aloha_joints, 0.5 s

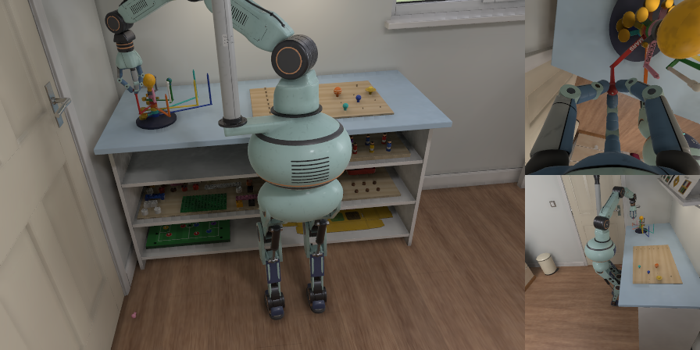R joints -61 48 65 -7 63 161, 306 555 965, 1 0 -100, -13 -99 0, 11, tips 0 -13 145, 12 7 145, -12 6 146. Torso joints 291. Base. Camera -1275 254 1536, 84 -9 -54, -14 -99 -5
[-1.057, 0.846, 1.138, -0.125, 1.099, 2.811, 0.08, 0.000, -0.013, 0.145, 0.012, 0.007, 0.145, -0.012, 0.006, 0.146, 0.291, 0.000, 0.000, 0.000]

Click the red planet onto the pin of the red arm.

[-1.056, 0.841, 1.127, -0.118, 1.120, 2.805, 0.00, 0.000, 0.004, 0.136, -0.012, -0.006, 0.129, 0.012, -0.007, 0.130, 0.291, 0.000, 0.000, 0.000]
